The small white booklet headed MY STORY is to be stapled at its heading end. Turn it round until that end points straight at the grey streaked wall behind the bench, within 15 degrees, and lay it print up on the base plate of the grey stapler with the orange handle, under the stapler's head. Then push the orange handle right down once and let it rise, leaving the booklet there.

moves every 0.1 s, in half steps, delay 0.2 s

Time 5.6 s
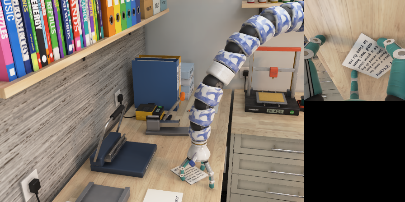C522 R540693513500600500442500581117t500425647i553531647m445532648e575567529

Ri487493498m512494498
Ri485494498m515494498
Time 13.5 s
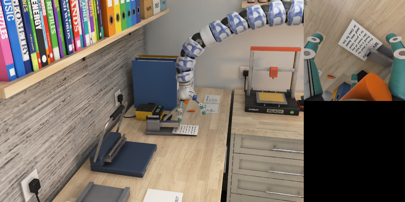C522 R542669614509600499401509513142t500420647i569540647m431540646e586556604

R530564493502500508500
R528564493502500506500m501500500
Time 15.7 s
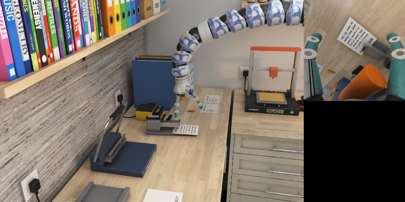C522 R537659614512599498402512513142t500418647i571541647m429541647e584551604

R490366510501500514500e546420514
R490374512501500514500e547436518
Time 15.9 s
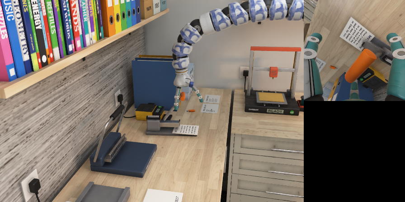C522 R537648615510600499401510513142t500418647i571541646m429541647e586543604

R492400508500498512500e543468522
R494426504500498508500e535494519
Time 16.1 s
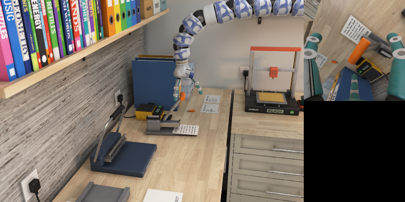C522 R535637616506600500401506513142t500418647i571541646m429541647e590536605

R496458502500500506500e521508515
R500478498
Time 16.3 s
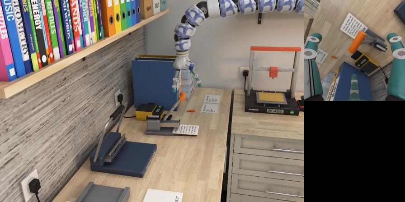C522 R534628617502600500401502513142t500418647i571541646m429541647e594531606

R502492498
hold
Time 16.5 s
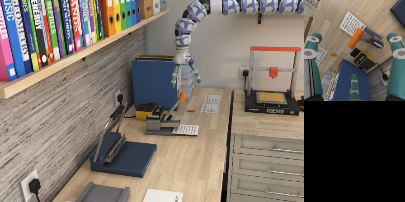C522 R534623617500600501401500513142t500418647i571541646m429541647e596532607

hold
hold
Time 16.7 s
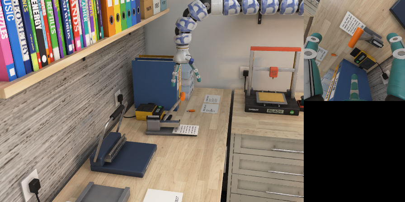C522 R534623617500600500401500513142t500418647i571541646m429541647e597532608

hold
R502498496
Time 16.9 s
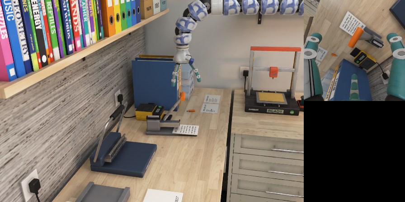C522 R534623618500600500401500513142t500418647i571541646m429541647e597532608

hold
hold
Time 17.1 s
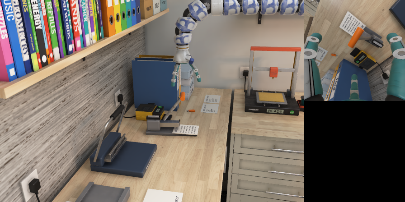C522 R534623618500600500401500513142t500418647i571541646m429541647e597532608

hold
hold
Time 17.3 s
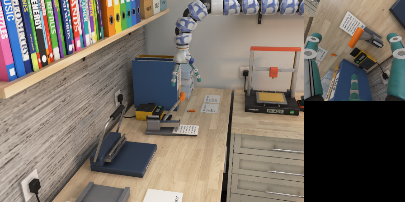C522 R534623617500600500401500513142t500418647i571541646m429541647e597532608

hold
hold
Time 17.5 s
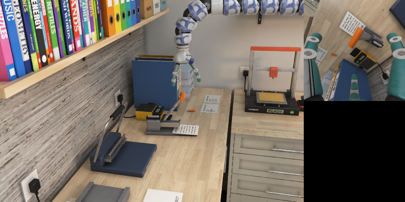C522 R534623617500600500401500513142t500418647i571541646m429541647e597532608

done
